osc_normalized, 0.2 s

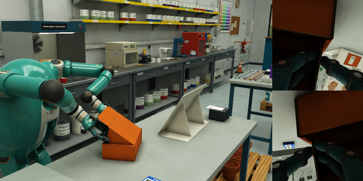R 486 -106 907, 81 -3 -58, 13 98 13, 1, tips 0 -15 146, 12 2 145, -12 5 146. L 486 109 911, 82 0 -58, -9 99 -12, 1, tips 0 11 145, 12 -6 145, -12 -8 147. Base. Camera 875 -1306 1438, -20 95 -23, 98 21 1

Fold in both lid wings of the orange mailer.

[0.000, 0.000, 0.000, 0.000, 0.000, 0.000, 0.85, 0.000, -0.025, 0.000, 0.000, 0.039, 0.000, 0.000, 0.033, 0.001, 0.000, 0.000, 0.000, 0.000, 0.000, 0.000, 0.86, 0.000, 0.027, 0.002, 0.000, -0.027, 0.004, 0.000, -0.027, 0.001, 0.000, 0.000, 0.000]
